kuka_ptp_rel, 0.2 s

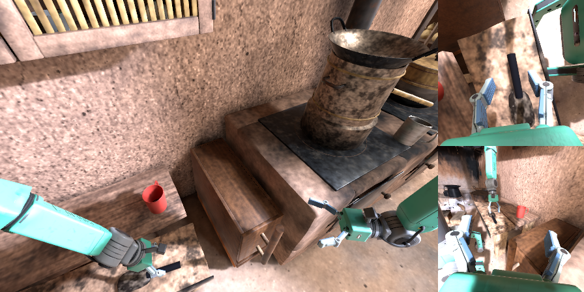R joints 84 58 11 97 56 -75 1, 311 -353 269, 39 92 -7, 91 -40 -12, 116. L joints 80 11 27 91 32 8 47, 378 118 77, 1 -36 -93, -100 -5 1, 62. Torso joints 232. Base. Camera 122 -23 829, 69 -18 -70, -25 -97 0

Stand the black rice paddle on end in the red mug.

R: PTP_REL {A1 0.06, A2 0.01, A3 -0.02, A4 0.08, A5 0.01, A6 0.08, A7 -0.04}
L: PTP_REL {A1 -3.57, A2 -2.58, A3 -0.34, A4 -5.19, A5 0.59, A6 -0.92, A7 0.15}
